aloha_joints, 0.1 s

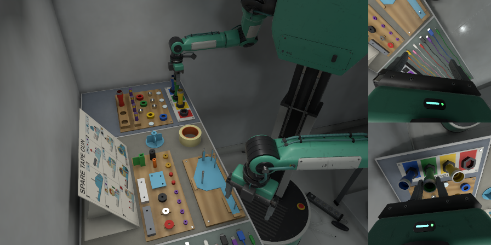R joints -45 15 56 107 44 -89 -4, 71 -632 122, 0 1 -100, 63 77 1, 34. L joints 72 15 -87 73 74 -83 59, 651 31 253, 0 0 -100, 0 100 0, 110. Torso joints 930. Base. Camera 1105 118 929, -62 -42 -66, -57 82 1
[1.257, 0.266, -1.527, 1.280, 1.290, -1.448, 1.026, 1.00, -0.783, 0.262, 0.975, 1.876, 0.764, -1.548, -0.068, 0.31, 0.930, 0.000, 0.000, 0.000]

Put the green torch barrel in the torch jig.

[1.257, 0.266, -1.527, 1.280, 1.290, -1.448, 1.026, 1.00, -0.786, 0.259, 0.974, 1.877, 0.760, -1.537, -0.077, 0.25, 0.930, 0.000, 0.000, 0.001]
